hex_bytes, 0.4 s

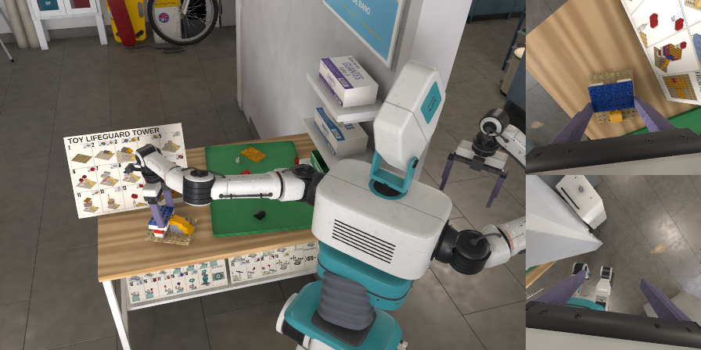R 635 942 1068, 0 100 0, 84 0 -54, 128. L -321 1169 1194, 12 99 -2, 15 0 99, 95. Base. Camera 1246, 1 64 77, 100 -2 0

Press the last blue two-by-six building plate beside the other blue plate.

8008008008008008000008008008007FF8097FD246800800800
